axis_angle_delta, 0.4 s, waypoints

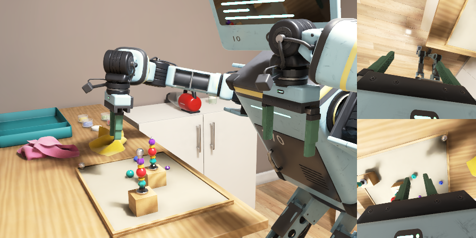R 575 -208 146, 12 0 -99, 0 -100 0, 35. L 338 251 211, 0 -1 -100, 1 -100 1, 110. Base. Camera 835 784 445, -41 -88 -25, -90 43 -3

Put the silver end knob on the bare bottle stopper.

right position: 8.5 -11.4 -6.7; rotation: 0.02 1.00 0.02 6.9
left position: 0.0 0.0 0.0
base: 0.0 0.0 0.0
